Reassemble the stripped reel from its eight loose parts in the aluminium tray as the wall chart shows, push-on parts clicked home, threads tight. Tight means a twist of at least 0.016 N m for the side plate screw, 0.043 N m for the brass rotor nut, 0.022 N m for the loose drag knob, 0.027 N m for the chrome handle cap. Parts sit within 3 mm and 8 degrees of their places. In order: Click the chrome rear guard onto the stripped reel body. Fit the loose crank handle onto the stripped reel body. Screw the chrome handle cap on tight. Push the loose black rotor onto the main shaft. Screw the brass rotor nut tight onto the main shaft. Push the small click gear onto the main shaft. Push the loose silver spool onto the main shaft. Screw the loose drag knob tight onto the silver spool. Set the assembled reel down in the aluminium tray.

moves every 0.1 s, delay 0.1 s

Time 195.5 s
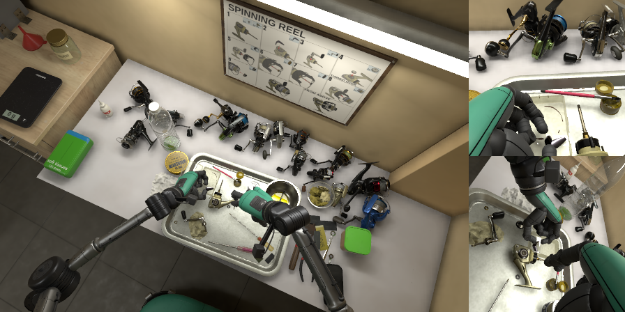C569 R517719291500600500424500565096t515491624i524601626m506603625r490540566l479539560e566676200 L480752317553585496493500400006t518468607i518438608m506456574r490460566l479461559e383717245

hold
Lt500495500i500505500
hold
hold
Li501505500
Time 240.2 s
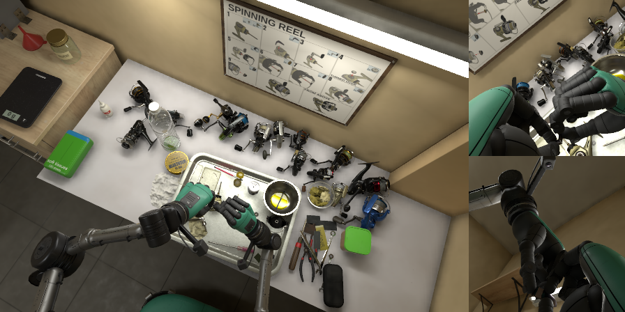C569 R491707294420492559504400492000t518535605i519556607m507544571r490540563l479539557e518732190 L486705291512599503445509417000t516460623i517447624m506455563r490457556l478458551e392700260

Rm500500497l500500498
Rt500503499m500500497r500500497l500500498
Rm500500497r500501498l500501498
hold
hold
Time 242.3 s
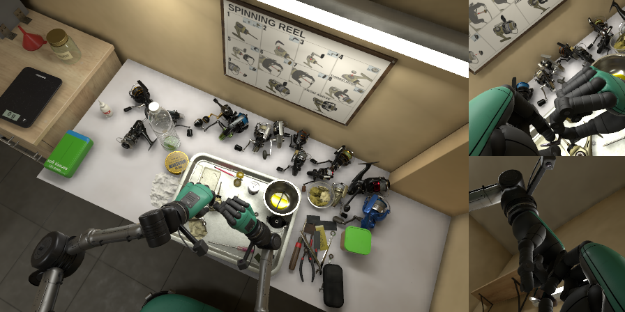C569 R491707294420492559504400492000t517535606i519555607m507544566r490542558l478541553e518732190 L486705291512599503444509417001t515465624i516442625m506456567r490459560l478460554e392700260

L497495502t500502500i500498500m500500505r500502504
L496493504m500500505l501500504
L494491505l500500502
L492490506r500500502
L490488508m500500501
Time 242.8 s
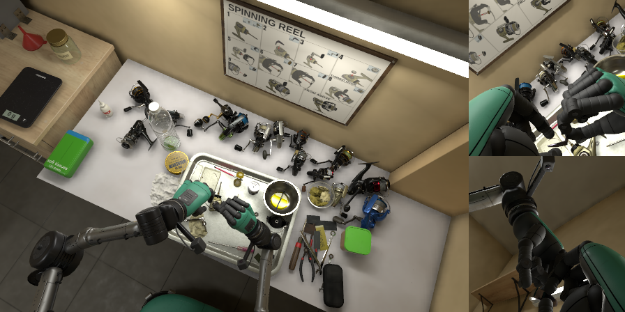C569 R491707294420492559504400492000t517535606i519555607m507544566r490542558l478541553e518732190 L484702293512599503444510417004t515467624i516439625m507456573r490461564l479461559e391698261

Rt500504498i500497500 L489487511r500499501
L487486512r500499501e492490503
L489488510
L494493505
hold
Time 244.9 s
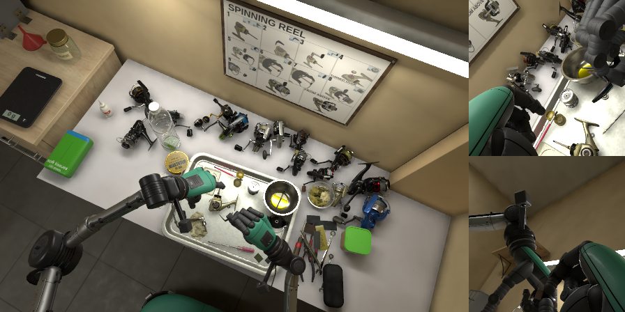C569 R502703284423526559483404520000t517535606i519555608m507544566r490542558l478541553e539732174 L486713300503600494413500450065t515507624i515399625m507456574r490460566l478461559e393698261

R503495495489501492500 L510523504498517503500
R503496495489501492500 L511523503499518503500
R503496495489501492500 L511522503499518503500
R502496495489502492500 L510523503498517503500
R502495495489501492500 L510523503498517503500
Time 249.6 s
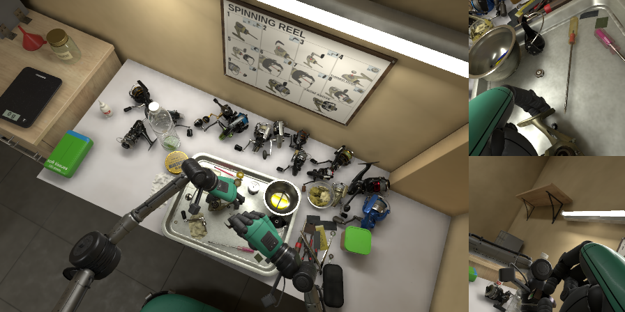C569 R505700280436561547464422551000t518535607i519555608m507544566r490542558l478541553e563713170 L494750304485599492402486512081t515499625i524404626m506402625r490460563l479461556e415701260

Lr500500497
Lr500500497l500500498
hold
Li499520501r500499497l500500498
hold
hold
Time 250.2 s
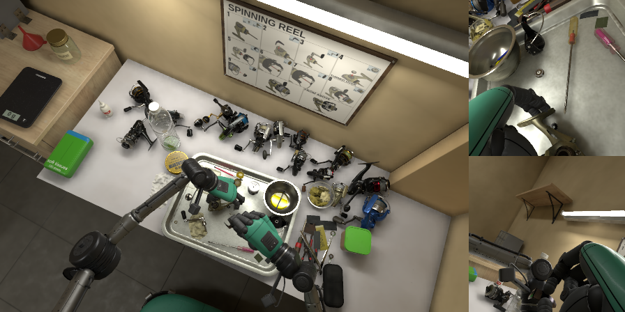C569 R505700280436561547464422551000t518535607i519555608m507544566r490542558l478541553e563713170 L494750304485599492402486512081t515499625i524404625m507402625r491459558l479460552e415701260

Lr499499498l500499499
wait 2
L500492499r500498499l500499499
L500485499
L500480500
L499480500499499499500
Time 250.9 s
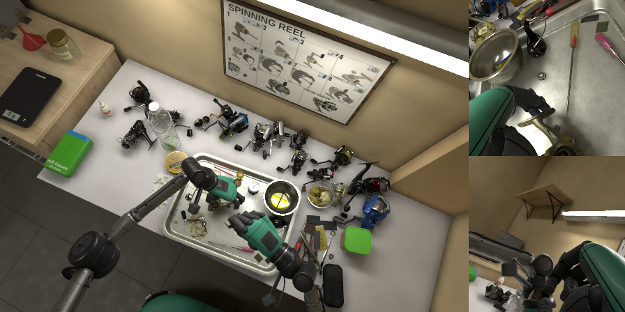C569 R505700280436561547464422551000t518535607i519555608m507544566r490542558l478541553e563713170 L493746304485599492402486512081t515499624i524404625m507402625r490457556l478458551e415700260

L498480501496494498500
L496482502492489497500
L495483502489486496500
L494483502489486495500
L495483502489486495500e487500501
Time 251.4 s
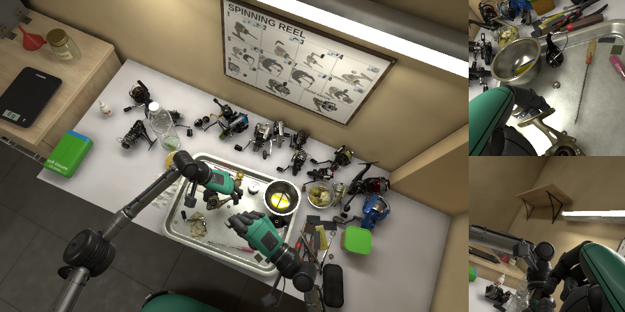C569 R505700280436561547464422551000t518535607i519555608m507544566r490542558l478541553e563713170 L492737304494597477400493496081t515499624i524404625m507402625r490457556l478458551e411699261

L494483502489486495500
L494483502489485495500
L494484502489485495500
L494484501489486495500
L494484501489486496500
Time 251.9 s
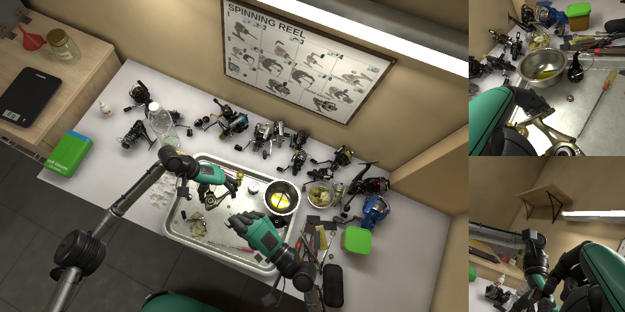C569 R505700280436561547464422551000t518535607i519555608m507544566r490542558l478541553e563714170 L490729305510591460404498472081t515499624i524404625m507402625r490457556l478458551e405701261

L494483502490486496500
L494484501490486495500
L493484501489486495500
L493484501489486495500t503463496i498521501
L494484501489486495500
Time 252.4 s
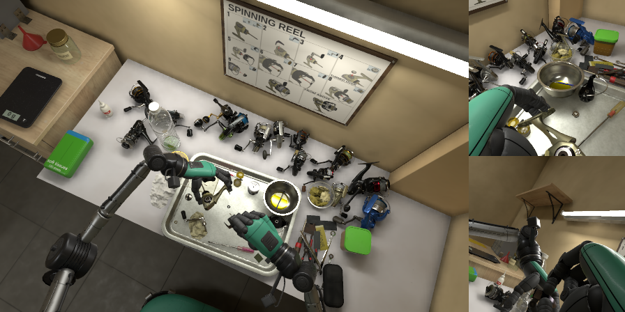C569 R505700280436561547464422551000t518535607i519555608m507544566r490542558l478541553e563714170 L488721305529581449414499449081t515499624i524404625m507402625r490457556l478458551e398703259

L494484501489486495500
L494484501489485495500
L494485500490486496500
L495490500493491497500
L498496499497497499500
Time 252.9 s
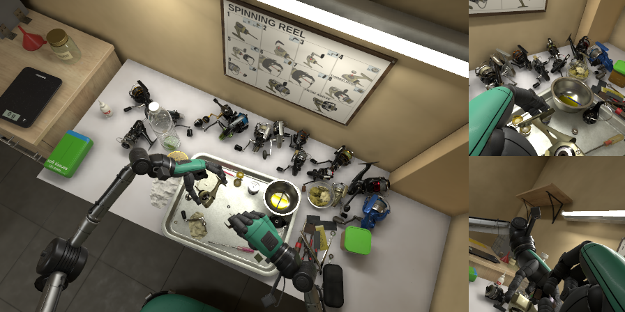C569 R505700280436561547464422551000t518535607i519555608m507544566r490542558l478541553e563714170 L486713305547569445427495431081t515499624i523404625m506402625r490457556l478458551e391706256

L500499500
hold
hold
R490500504500500499500
R480501509499499499500
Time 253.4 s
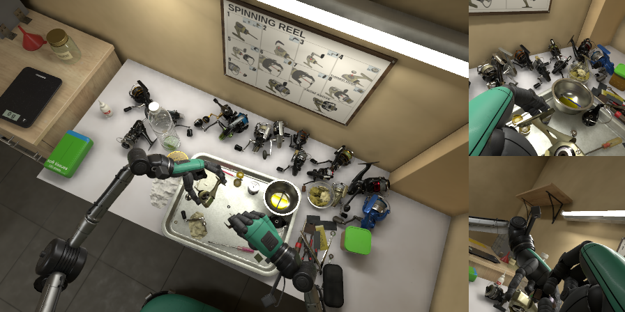C569 R504700281436561547463422551000t518535607i519555608m507544566r490542558l478541553e563714170 L486713305547569445427494431081t515499624i523404625m506402625r490457556l478458551e392706256

R473502512
R474503513
R476503512500499500500
R479504512
R483506512
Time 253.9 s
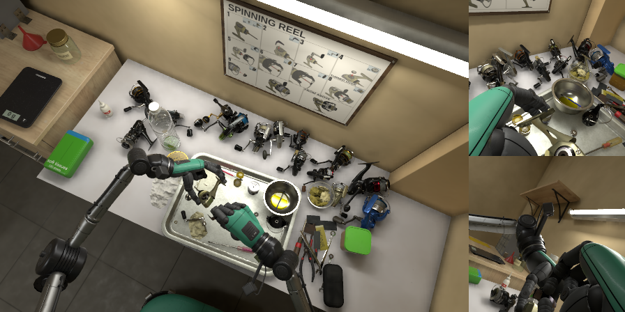C569 R491702287435562545462423551000t518535607i519555608m507544566r490542558l478541553e559715180 L486713305547569445427494431081t515499624i523404625m506402625r490457556l478458551e392706256

R488508512500500499500t500504497
R491511512
R494511511
R496508507
hold
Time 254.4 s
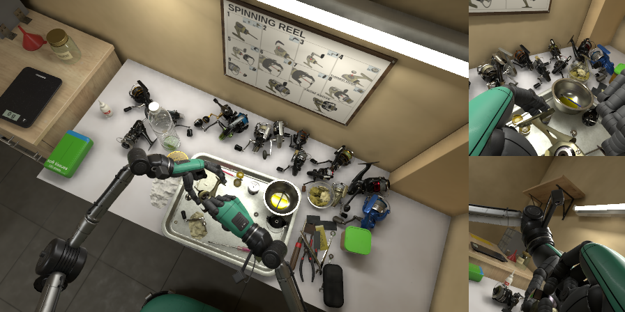C569 R487707293436562544461423551000t518535606i519555608m507544566r490542558l478541553e554717185 L486713305547569445427494431081t515499624i523404625m506402625r490457556l478458551e392706256

hold
hold
hold
R500500502
R500500504
R500500505500499501500
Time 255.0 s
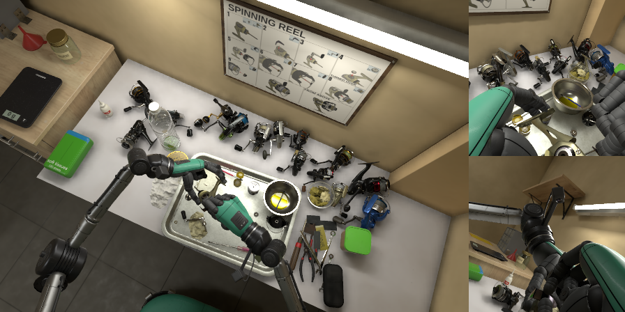C569 R487707294436562545461423551000t518535606i519555608m507544566r490542558l478541553e554717185 L486713305547569445427494431081t515499624i523404625m506402625r490457556l478458551e392706256

R500500504
R500501504
R500501503
R500501503
R499501502
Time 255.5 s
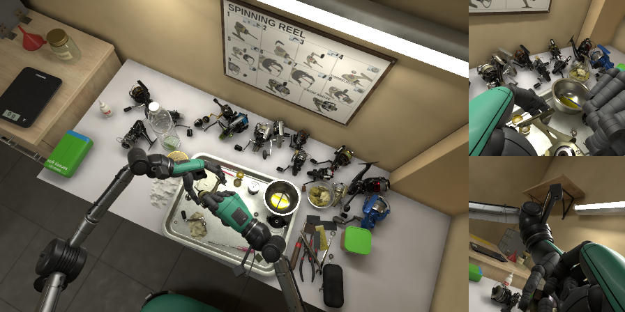C569 R487708296435562544462423551000t518535606i519555608m507544566r490542558l478541553e552717187 L486713305547569445427494431081t515499624i523404625m506402625r490457556l478458551e392706256

hold
hold
R500500500
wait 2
R501500499
R501501498
R501502498
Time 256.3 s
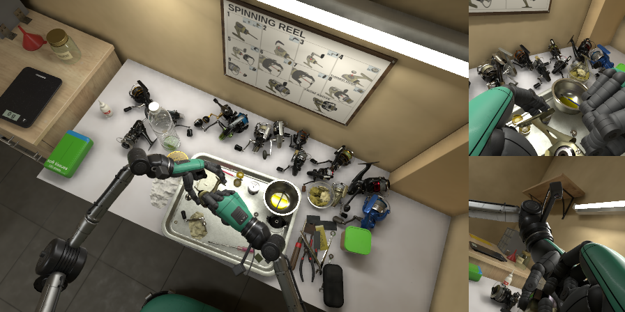C569 R487708296435562544462423551000t518535606i519555608m507544566r490542558l478541553e552718187 L486713305547569445427494431081t515499624i523404625m506402625r490457556l478458551e392706256

R501502498
R501502499
R501502499
hold
R500500499
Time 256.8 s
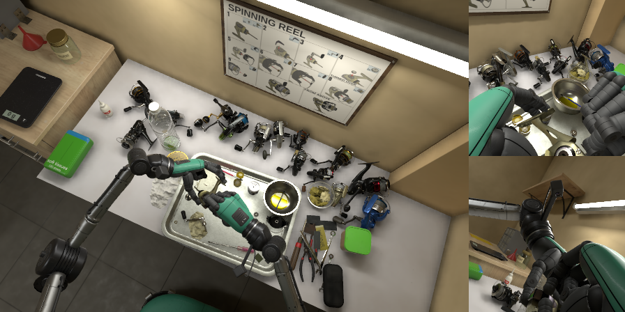C569 R487709295435562544462423551000t518535606i519555608m507544566r490542558l478541553e551718186 L486713305547569445427494431081t516499624i523404625m506402625r490457556l478458551e392706256

hold
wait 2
Rt500503499i500497499
Rt500501500i500499500
Rt500499500i500501500
Rt500498500
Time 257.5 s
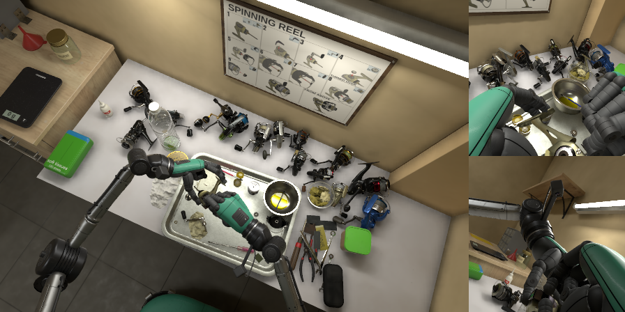C569 R487709295435562544462423551000t517535607i519555608m507544566r490542558l478541553e552718186 L486713305547569445427494431081t516499624i523404625m506402625r490457556l478458551e391706256

Rt500497500i500502500 Lt501463496i500522501m499518499
Rt500497500i500503500
Rt500496500i499505500
Rt500499500i499506500m500500502r500500502l500500501
Ri499504500m500499505l500500503
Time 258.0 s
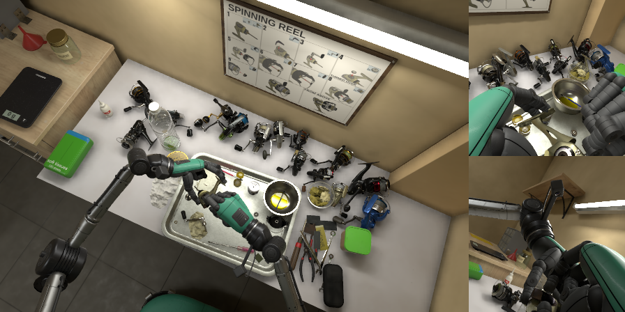C569 R487710295435562544462423551007t517530606i518561608m507544566r490542559l478541553e552718186 L486713305547569445427494431081t514499624i524404625m506402625r490457556l478458551e392706256

Rm500500506l501498505
Rm500500505r500500502
Rm500500503r500500502
Rr500500502l500500502 Lt504463497
Rm499500501r500500502
R501499499r500500502
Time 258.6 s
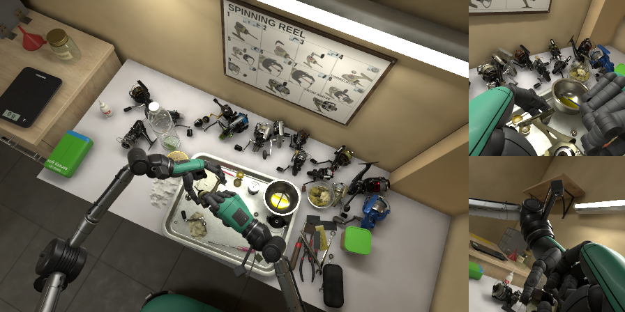C569 R487710295435562544462423551007t517531606i518563608m507543573r490541563l479539558e552718186 L486713305547569445427494431081t515499624i524404625m506402625r490457556l478458551e392706256

R504496497m500500501r500500502
R508493494
R509491492r500499501e511493494
R509493492501500500500t500497500i500502500r500499501e509495492
R507495491505502502500t499492500i499508499e500506487
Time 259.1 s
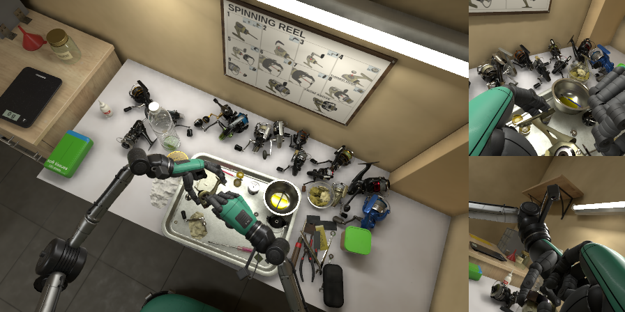C569 R490707293435562544462423551007t517531606i518563608m507543574r490541565l478539559e555716184 L486713305547569445427494431081t515500624i524404625m506402625r490457556l478458551e392706256

R507498491510504505500t499488501i499512499e489519481
R505501489513505507500t499490501e481526477
R505502489514505507500t499495500i499505500e475528477
R504502489515505507500e470528479
R504502490515505507500
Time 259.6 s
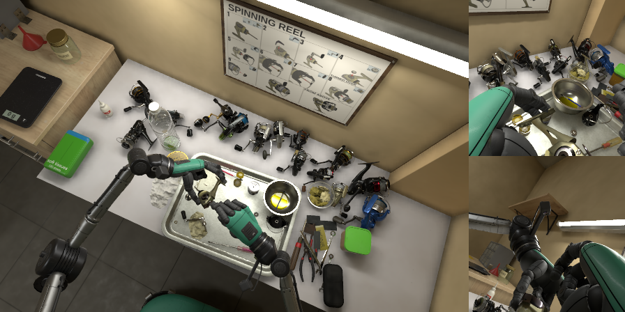C569 R493706289434546559472412538025t516519607i516575607m507543574r490540566l478539559e546728173 L486713305547569445427494431081t515500624i524404625m506402625r490457556l478458551e392706256

R504502490514505507500
R505502490514505507500
R504503490514505507500
R504503491513505507500
R502502495509503504500
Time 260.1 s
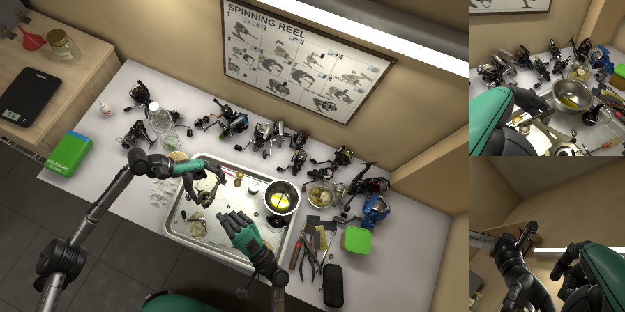C569 R496707284436522574485403516025t516519607i516575608m507543574r490540566l478539559e527738166 L486713305547569445427494431081t515500624i524404625m506402625r490457556l478458551e392706256

R501501498504501502500
hold
hold
hold
hold
R500499500t500499500
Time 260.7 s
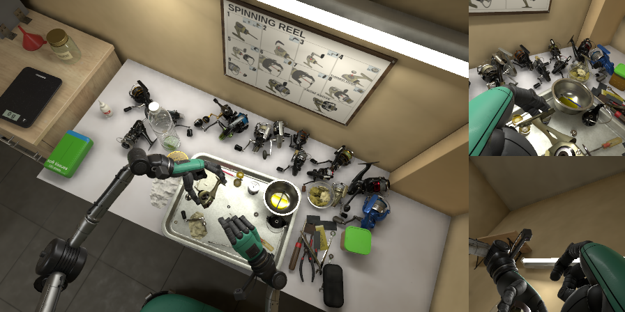C569 R496707283437516576488401511025t516519607i516575608m507543574r490540566l478539559e524739165 L486713305547569445427494431081t515500624i524404625m506402625r490457556l478458551e392706256

Rt501498504i499503506
Rt501491512i498513514
Rt501480517i499523516
Rt498475512i500525509 Lt504463497i498522501
Rt499480504i501515502
Ri501506499
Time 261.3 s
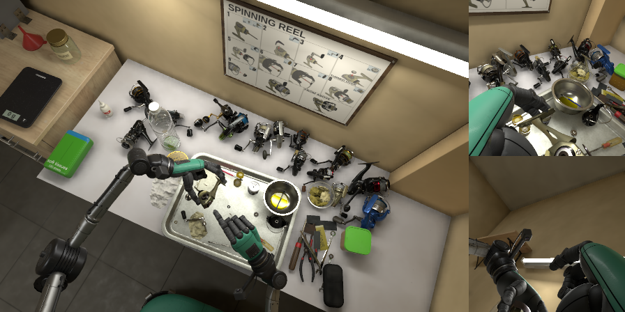C569 R496707283437516576488401511066t516493624i515604624m507543574r490540566l478539559e524739166 L486713305547569445427494431081t516500624i524404625m506403625r490457556l478458551e392706256

Rt500495499
hold
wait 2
R499500500t500501500i500498500 Lt502463497
R499500501t500507501i500493501
R498500502499500499500t500512501i500488501
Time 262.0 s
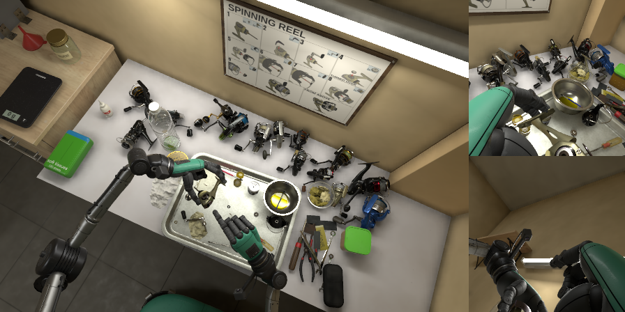C569 R496707283437516576488401511068t516489623i515601625m507543574r490540566l478539559e524739166 L486713305547569445427494431081t516500624i523404625m506403625r490457556l478458551e392706256

R498499502t500515501i500491500
R498499502t500513500 Lt501462497m500517499
R499500502t499512500i499493499
R499500502500500499500t499513500i499491500
R498500501t500513500i500490500
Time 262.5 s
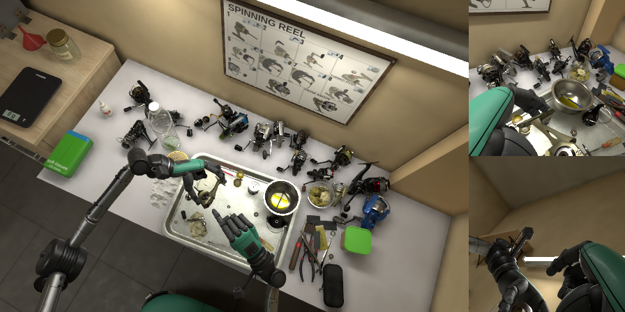C569 R495708284437518576487402512041t515509624i515587626m507543574r490540566l478539559e524738167 L486713305547569445427494431081t515500624i523404625m506403625r490457556l478458551e392706256

R498500501t500510500i500489500
R498500502499499500500t500498500i501500500
Rt500503499i500494499m500500499r500500499l501500499
R499500502500500499500t500499500i500496500m499500500r500500501l501500500
R499500502500500499500t500504500
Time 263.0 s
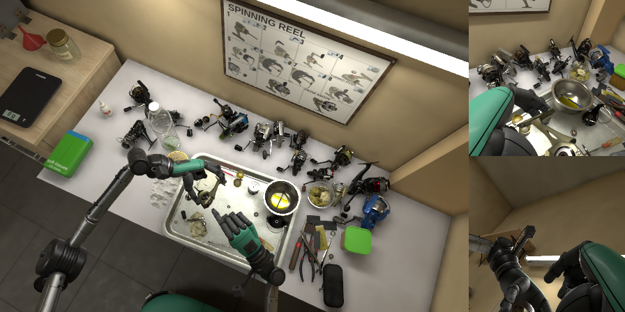C569 R495708285436519575486402513026t515518624i515576625m506543574r490540565l479539559e525738168 L486713305547569445427494431081t515500624i523404625m506403625r490457556l478458551e392706256

R498500502i500498500r500500501l500500501
Rt501508499i501493499m500500498r500500498l500500499
R498500502499500499500t500499500i500498500m500501500r501500500l500500501
R495500505t500499500r500500501e504498504
R492501508i499502500r500500501l500500501e504497507
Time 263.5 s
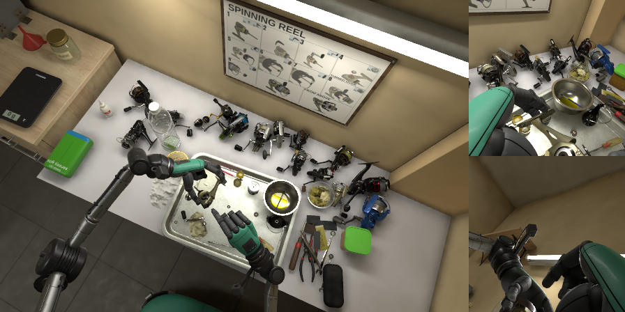C569 R494708287437520575485402514019t515522624i515571625m506543573r490540565l479539559e526738169 L486713305547569445427494431081t515500624i523404625m506403625r490457556l478458551e392706256

R491502510e503497509
R492502510e502498509
R494502506e501499506
hold
hold
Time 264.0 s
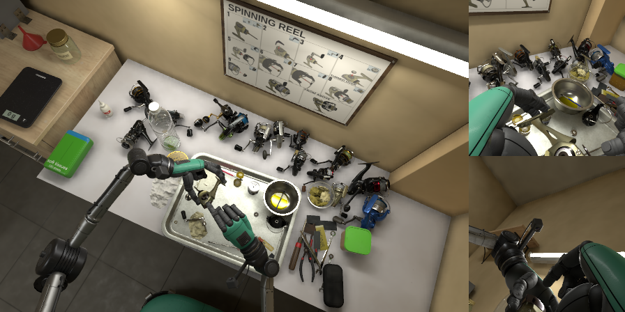C569 R490709291437520575485402514022t515521624i515572625m506544574r490540566l479539560e526737173 L486713305547569445427494431081t515500624i523404625m506403625r490457556l478458551e392706256

Rt500501500
hold
R499500500499500501500i500499500
R498501502497501502500t500505499i501495499m500500499r500500498l500500498
R497501503495501502500t500502500i500498500m500500501r499500500l501500500
R497501503494502502500t500502500i500498500m500500501r499500500
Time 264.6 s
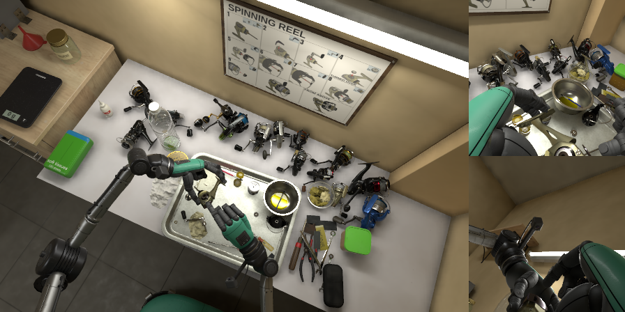C569 R490709291437521575486402516018t515524624i516570625m506544573r490540565l478539559e526737172 L486713305547569445427494431081t515500624i523404625m506403625r490457556l478458551e392706256

R498501503494502502500t500504500i500496500m500500498r500500498l500500498
R497502503494502503500t500499500i499500500m500500501r501500500l500499500
R497500503496501502500t500504499i500496499m500500499r501500499l500500499
R498500502498501501500t500498500i500501500m500500502r500500502l500500501
R500499500
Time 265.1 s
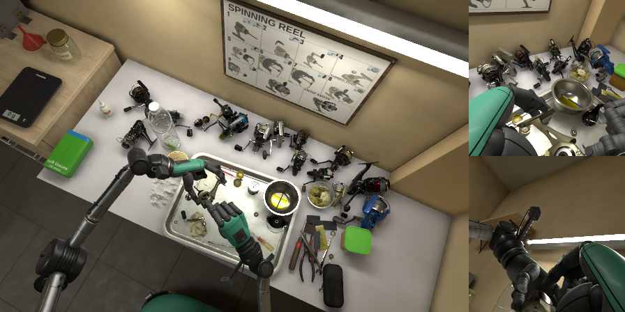C569 R488710293438526574490404526014t515526624i515568625m506544573r490540565l479539559e528736172 L486713305547569445427494431081t515500624i523404625m506403625r490457556l478458551e392706256

hold
Rt500503501i500497501
R500500500
Rt500504500i500495500
Rt500505500i500493500
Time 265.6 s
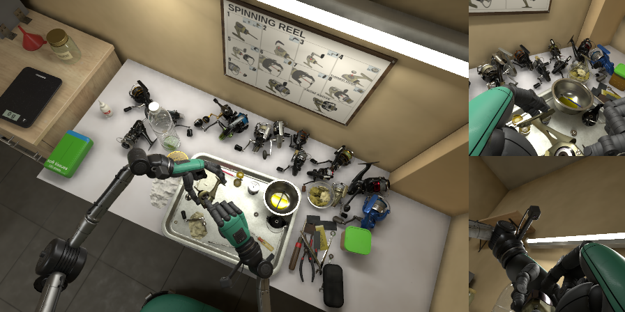C569 R489710293438526574490404526012t515527625i516567626m506543574r490540566l478539559e528736172 L486713305547569445427494431081t515500624i523404625m506403625r490457556l478458551e392706256

Rt500505500i500493500
Ri500494500
Rt500501499i500497499
Rt500506498i501493498m500500498r500500498l501500499
Rm500500497r500500497l501500497
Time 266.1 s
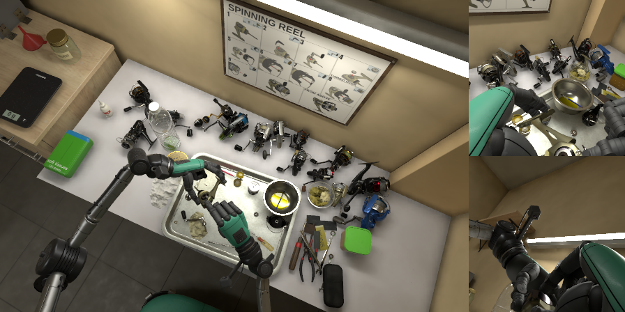C569 R489710293438526574490404526007t515530625i516561626m506544574r490540566l478539559e528736172 L486713305547569445427494431081t515500624i523404625m506403625r490457556l478458551e392706256

Rt500507498
Ri501494498m500500497r500500497
Rm500500497r500500497l500501498
Rm500500497
hold
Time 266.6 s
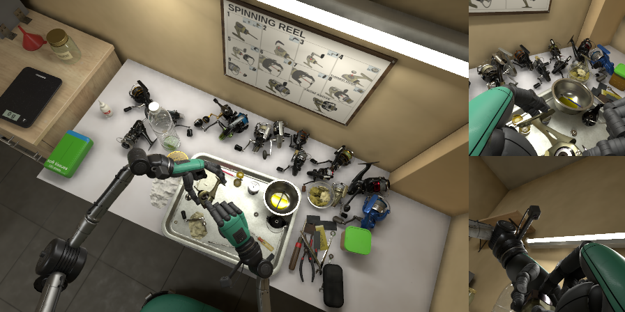C569 R489710293438526574490404526006t515531624i516560626m506544569r490540561l479540555e528736172 L486713305547569445427494431081t514500624i523404625m506403625r490457556l478458551e392706256

Rm500500497r500501498l500501498
hold
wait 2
Rt501515496i502485495r500501500l500500501
Rt503527490i505473488
Rt505537482i507464479m500500499r500501499l500500499
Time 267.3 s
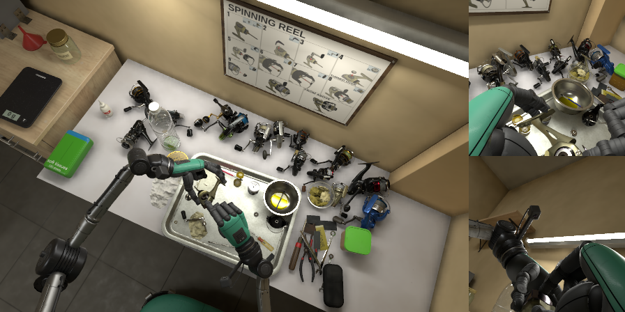C569 R489710293438526574490404526004t515532624i516559625m506544566r490542559l478541554e528736172 L486713305547569445427494431081t514500624i523404625m506403625r490457556l478458551e392706256

Rt505537482m500501498r500501498
Ri508465479m500501497l500501498 Lt504463497
Rt504532484r499501498
Ri507464478l500501499
hold
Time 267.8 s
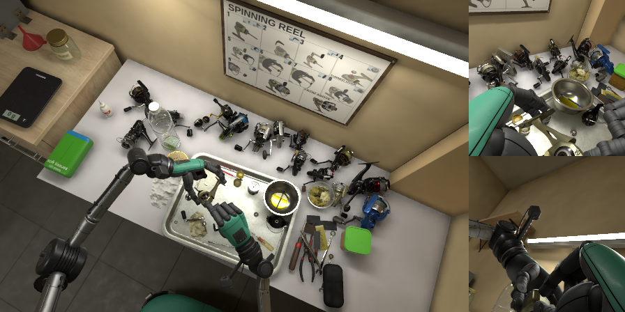C569 R489710293438526574490404526000t515536623i516558625m506545564r490543557l478542552e528736172 L486713305547569444427494432081t515500624i523404625m506403625r490457556l478458551e392706256

hold
hold
hold
hold
Rt503525489i505470484r500500499
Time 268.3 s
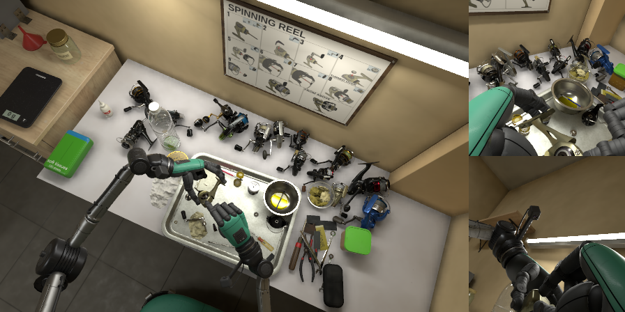C569 R489710293438526574490404526000t515536623i516558626m506545563r489543557l478542551e528736172 L486713305547569444427494432081t515500624i523404625m506403625r490457556l478458551e392706256

Rt501510497i502488496
Rt500499500i500501500r500500501
Rr500500501
Rt500499500i500502500
Rt500499500i499503500
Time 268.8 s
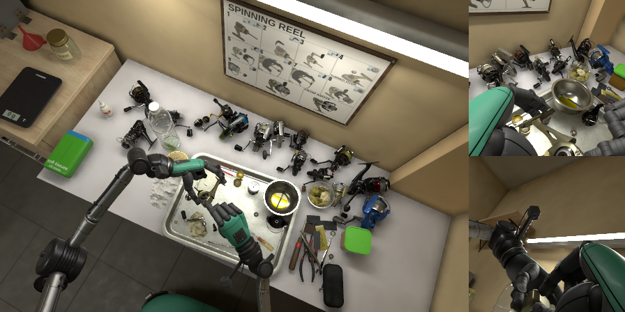C569 R489710293438526574491404526003t515534623i517559625m506545563r490543557l478542551e528736172 L486713305547569444427494432081t515500624i523404625m506403625r490457556l478458551e392706256

Rt500496500i499507500m500500501l500500501
Rt500489501i499513500m500498504r500498503l501498503
Rt500487501i499513500m500499503r500499503l501497505
Rt500492501i499506500m500499507r501497504l501499504
Rt500498500i499500500m500500506r501498504l500500502
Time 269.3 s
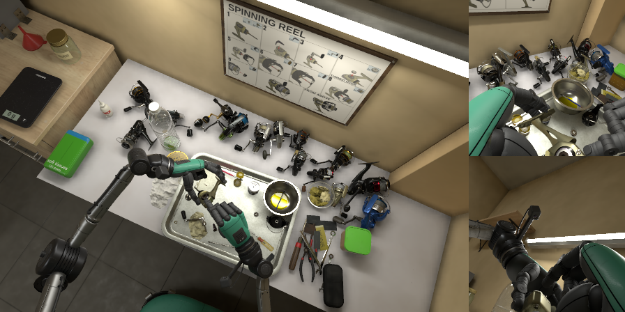C569 R488710293438526574490404526021t515521624i515573625m506544568r490541560l478540556e528736172 L486713305547569445427494432081t515500624i523404625m506403625r490457556l478458551e392706256

Rt500502500i500498500m500500506l500500502
Ri500498500m500500502r500500502
Rm500500502r499501503l501499503
Rr499500502l500500502
Rr500500502l500500501
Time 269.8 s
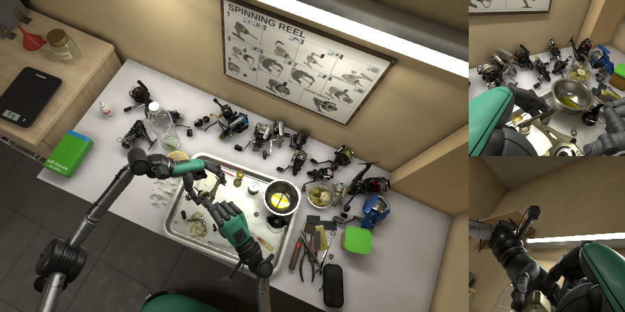C569 R488710293438526574490404526018t515523624i515571626m506543574r490540565l478539559e528736172 L486713305547569445427494431081t515500624i523404625m506403625r490457556l478458551e392706256

R500499499r500501501
R504498495
R508497490
R512496486
R511495486
R507496491
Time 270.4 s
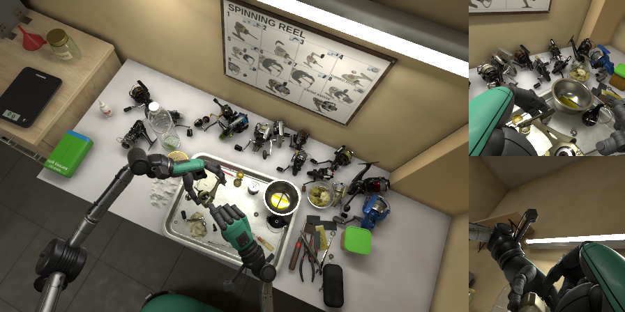C569 R492709289438526574490404526018t515523624i515571626m506543574r490541566l478540559e530736168 L486713305547569445427494431081t515500624i523404625m506403625r490457556l478458551e392706256

R503498496
hold
hold
R510497489e510497490
R519494479499500501500 L500500500501501500500
